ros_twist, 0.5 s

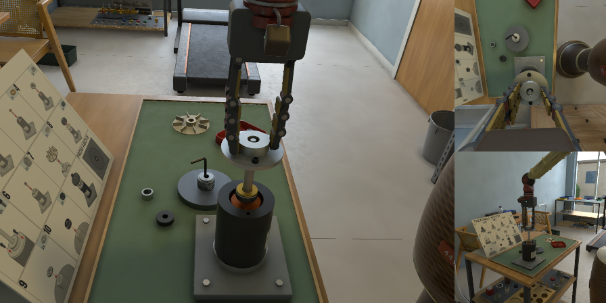R 596 -96 268, 0 0 -100, -97 23 0, 46. Base. Camera 790 340 568, -27 -77 -57, -95 29 6

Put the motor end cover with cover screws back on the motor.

twist: {linear: {x: 0.002, y: 0.001, z: -0.133}, angular: {x: 0.00, y: 0.00, z: 0.00}}
gripper: {position: 0.037}
cmd_vel: {linear: {x: 0.000, y: 0.000}, angular: {z: 0.000}}
